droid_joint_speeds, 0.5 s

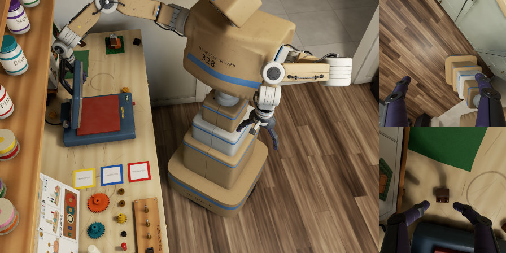R joints -50 132 6 67 -46 41 -36, 386 -605 51, -1 0 -100, -80 59 1, 47, tips 0 -35 146, 0 28 146. L joints 144 36 -116 110 -84 40 -113, 351 279 227, 0 0 -100, 0 -100 0, 126, tips 0 75 146, 0 -74 147. Torso joints 435. Base. Camera 1166 467 1356, -52 -30 -80, -52 86 1

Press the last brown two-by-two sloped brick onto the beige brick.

[-0.01, 0.00, 0.00, 0.00, 0.01, -0.01, 0.00, 0.62, 0.000, 0.004, -0.001, 0.000, 0.001, -0.001, 0.00, 0.00, 0.00, 0.00, 0.00, 0.00, 0.00, 0.00, 0.000, 0.000, 0.000, 0.000, 0.000, 0.000, 0.000, 0.000, 0.000, 0.000]
